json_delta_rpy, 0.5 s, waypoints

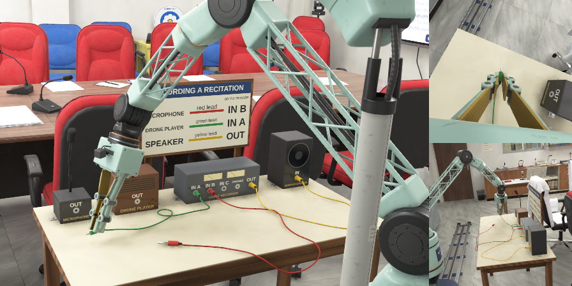R 727 498 65, -10 34 -94, 96 28 0, 10. Base. Camera -739 888 780, 85 -44 -29, -44 -90 5

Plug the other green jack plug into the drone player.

{"arm": {"position": {"x": 28.6, "y": -57.4, "z": 5.4}, "rotation": {"roll": -3.9, "pitch": -1.0, "yaw": -34.5}, "grip": 0.00}}
